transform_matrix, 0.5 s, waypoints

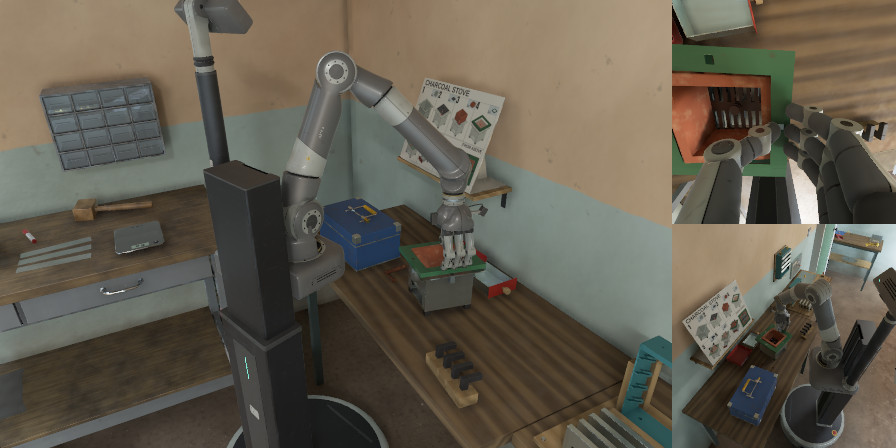R 381 -294 193, -6 -9 -99, -52 -85 11, 4, tips 0 -17 176, 30 11 178, 0 10 179, -30 11 178. Base. Camera -662 -985 931, 59 67 -45, 73 -68 -5
matrix: 0.853 -0.518 -0.060 0.381 -0.522 -0.848 -0.095 -0.294 -0.001 0.112 -0.994 0.193; gripper: 0.004; thumb: 0.000 -0.017 0.176; index: 0.030 0.011 0.178; middle: 0.000 0.010 0.179; ring: -0.030 0.011 0.178
base: 0.000 0.000 0.000

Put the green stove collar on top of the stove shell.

matrix: 0.854 -0.517 -0.054 0.380 -0.520 -0.849 -0.097 -0.296 0.004 0.111 -0.994 0.190; gripper: 0.000; thumb: 0.000 0.008 0.163; index: 0.030 -0.003 0.172; middle: 0.000 -0.005 0.172; ring: -0.030 -0.002 0.172
